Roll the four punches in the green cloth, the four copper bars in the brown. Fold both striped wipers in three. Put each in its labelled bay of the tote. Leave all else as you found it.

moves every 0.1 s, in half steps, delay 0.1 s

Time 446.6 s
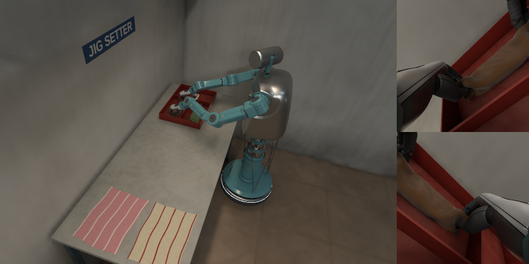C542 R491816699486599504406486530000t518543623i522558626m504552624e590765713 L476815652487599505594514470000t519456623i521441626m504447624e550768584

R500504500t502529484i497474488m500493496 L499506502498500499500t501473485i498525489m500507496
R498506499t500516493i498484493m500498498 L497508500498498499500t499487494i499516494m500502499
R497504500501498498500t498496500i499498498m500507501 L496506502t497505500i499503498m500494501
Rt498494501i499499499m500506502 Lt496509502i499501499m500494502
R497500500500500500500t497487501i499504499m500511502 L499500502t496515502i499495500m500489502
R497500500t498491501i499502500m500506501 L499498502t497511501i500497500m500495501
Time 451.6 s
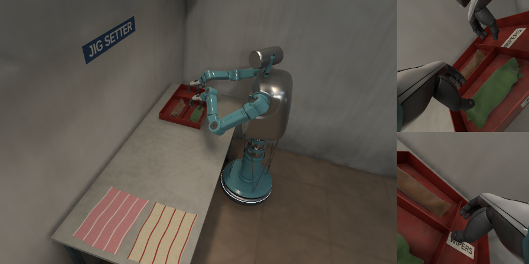C542 R512795704493600503408493539045t515517624i521577625m504577626e600762731 L520794654494600504587507451046t514483624i521423625m504423626e553774572

R527504494497506497500 L565504517497512497500
R528504495500506497500 L564504518498512499500i500499500
R528504495500506497500 L562502520500512497500t500501500
R529506494500506497500i500501500 L562506520498512496500
R529506494498506496500 L561506521497512497500
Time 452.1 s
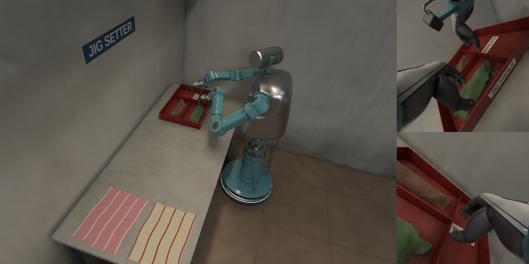C542 R519795703496600502411495544047t515516624i521577625m504578626e603764732 L536795659496600503581505442047t515484624i521422625m504422626e556777576

R528506492498506496500t500499500m500501500e510502506 L561506521497514497500m500499500e509504521
R528506492498506499500e510500506 L560506523498514499500e509504521
R529506494500506497500 L561508524500514497500e512506523
R529506494498506496500 L560510526500514497500
R528508492498506496500t501499500i500501500 L560510526497514497500t500501500i500499500
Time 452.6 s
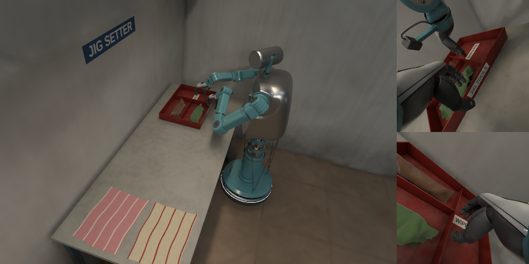C542 R527797701498600501413498549048t515515624i521578625m504579626e606766733 L552796664498600502574503432048t515484624i521422625m504421626e559779581

R529508491498506499500 L559510527497514497500
R529506491498506499500 L556508527498514499500
R522504493 L543506521498510499500
R512504495500502497500 L526504512498506499500
R506502500 L513502506
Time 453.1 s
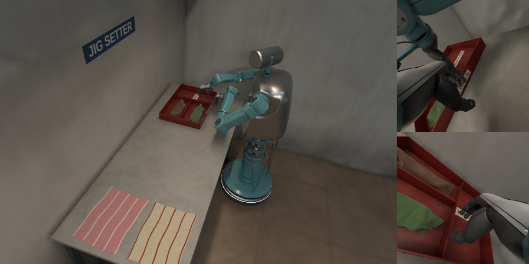C542 R534799699500600500416500554049t515515624i521579625m504579626e609768734 L567799671499600500565500424049t515485624i521421625m504421626e563781589

hold
R500500500 L500500500
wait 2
B499503500
B497512500
B495525500
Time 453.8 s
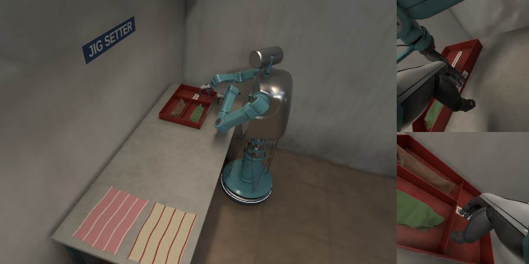C542 R535799699501600500416501554049t515515624i521579625m504579626e609768733 L568799672500600500564500423049t515485624i521421625m504421626e564781589

B492537500
B490547500
B488555500
B487559500
B487561501
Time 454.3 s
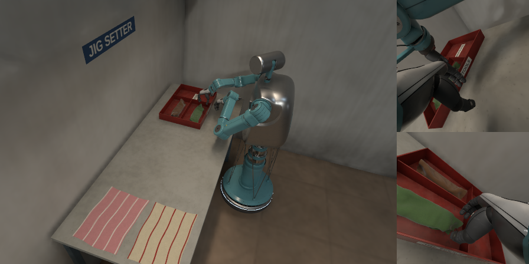C542 R533799677501600500416501554049t515515624i521579625m504579626e607768712 L566799650500600499564500423049t515485624i521421625m504421626e562781568

B487559501
B488555500
B490548500
B492538500
B494526500
